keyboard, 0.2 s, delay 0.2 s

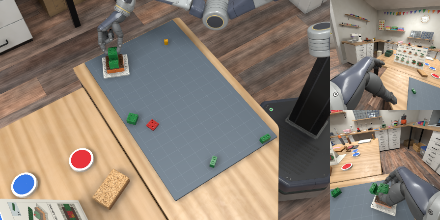R -231 1028 883, 9 74 -67, -99 0 -13, 15, tips 15 25 124, 15 65 125, 7 45 62, -10 43 56, -22 42 50. L 406 839 479, -76 64 -4, 21 30 93, 96, tips 15 12 123, 21 -106 124, 4 -106 125, -13 -107 122, -28 -104 102. Base. Camera 1125, -3 85 52, 100 4 0

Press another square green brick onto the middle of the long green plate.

R> f1 x15
